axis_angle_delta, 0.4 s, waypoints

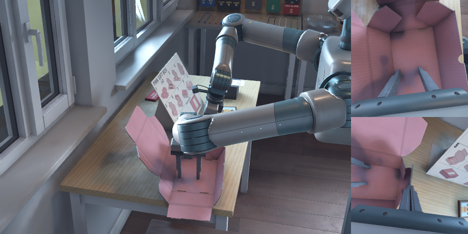R 542 -156 116, 29 -15 -95, 6 -98 18, 2. L 557 28 17, 2 -20 -98, -100 -10 0, 60. Base. Camera 285 1499 1000, 19 -88 -44, -98 -22 0

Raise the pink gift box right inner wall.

right position: 0.1 -1.4 -1.4; rotation: 0.97 0.05 -0.23 2.5; gripper: 0.0
left position: 0.0 -0.2 -1.0; rotation: -1.00 0.02 -0.08 0.9; gripper: 6.0
base: 0.0 0.0 0.0
